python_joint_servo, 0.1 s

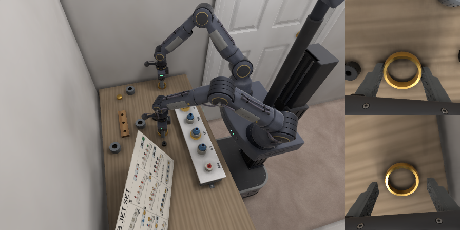R joints 15 36 -16 93 -13 43 -7, 458 -415 858, 0 0 -100, -20 -98 0, 75. L joints -31 69 -8 67 -12 54 25, 536 -60 836, 0 0 -100, -20 -98 0, 59. Torso joints 515. Base. Camera 648 570 1812, -16 -59 -79, -97 25 0
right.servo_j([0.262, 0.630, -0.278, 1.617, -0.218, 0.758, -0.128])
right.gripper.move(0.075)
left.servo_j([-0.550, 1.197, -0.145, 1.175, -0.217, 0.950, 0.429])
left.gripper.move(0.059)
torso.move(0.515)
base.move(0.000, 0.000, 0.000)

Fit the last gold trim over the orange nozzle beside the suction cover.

right.servo_j([0.264, 0.634, -0.277, 1.618, -0.218, 0.753, -0.128])
left.servo_j([-0.552, 1.187, -0.145, 1.178, -0.216, 0.960, 0.428])
left.gripper.move(0.049)
